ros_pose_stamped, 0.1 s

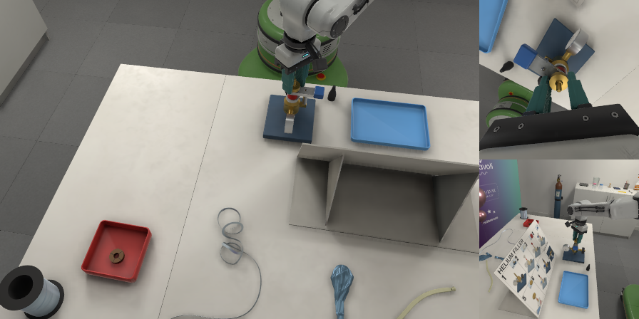R 794 50 141, 0 0 -100, 74 -67 0, 31. Base. Camera 1486 85 829, -54 -14 -83, -21 98 -3
pose: {position: {x: 0.7941, y: 0.0497, z: 0.1413}, orientation: {x: -0.914, y: -0.406, z: -0.002, w: 0.001}}
gripper: {position: 0.0306}
base: {forward: 0.0000, left: 0.0000, turn_left: 0.000}

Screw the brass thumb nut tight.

pose: {position: {x: 0.7943, y: 0.0497, z: 0.1411}, orientation: {x: -0.916, y: -0.402, z: -0.002, w: 0.001}}
gripper: {position: 0.0406}
base: {forward: 0.0000, left: 0.0001, turn_left: 0.000}
